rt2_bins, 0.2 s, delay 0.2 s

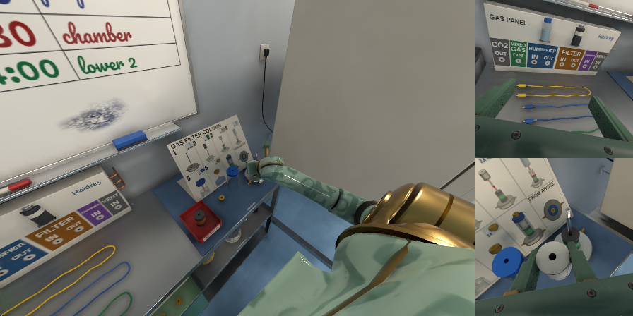R 494 -431 174, 72 -33 -61, -41 -91 0, 41. L 359 409 212, 94 -12 -31, -12 -99 0, 110. Base. Head -37 40. Camera 116 -51 658, 61 -46 -64, -60 -80 0

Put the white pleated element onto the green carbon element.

0 146 108 138 128 128 126 170 128 128 128 128 128 128 0 128 128 128 128 128
